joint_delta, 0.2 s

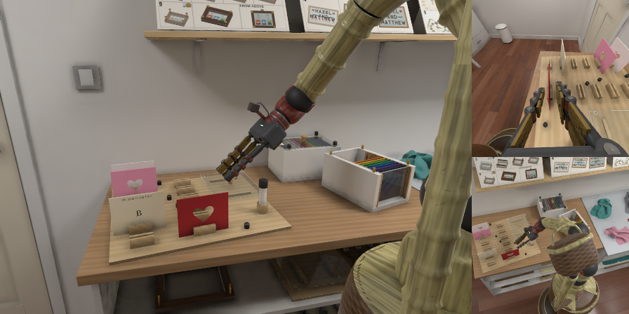R joints -2 -5 32 111 65 54 53, 486 222 177, 11 74 -67, 99 -14 0, 26. Torso joints 114. Base. Camera -204 584 487, 83 -46 -32, -48 -87 0

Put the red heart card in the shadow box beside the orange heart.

R434503504493548455515500 B500500500
